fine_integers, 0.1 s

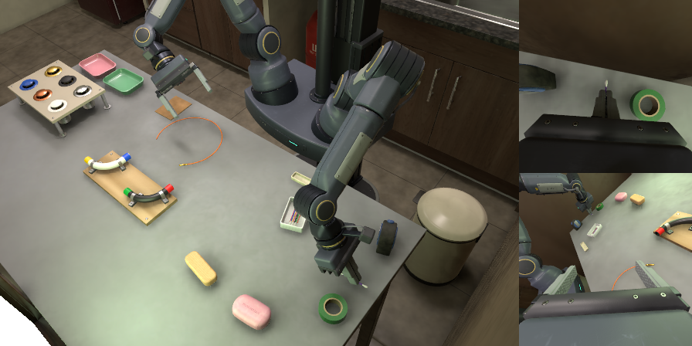R 414 -106 165, 7 86 -50, 85 -31 -43, 110. L 455 518 27, -10 47 -88, 98 21 0, 1. Camera 874 746 901, -41 -52 -75, -73 68 -7
41377,-10557,16490,-19137,-10157,-6781,11000,45509,51848,2679,-17049,-21180,-4345,117

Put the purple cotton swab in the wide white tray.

41352,-10581,16500,-19127,-10169,-6797,11000,45374,51314,5119,-18313,-20278,-4651,17
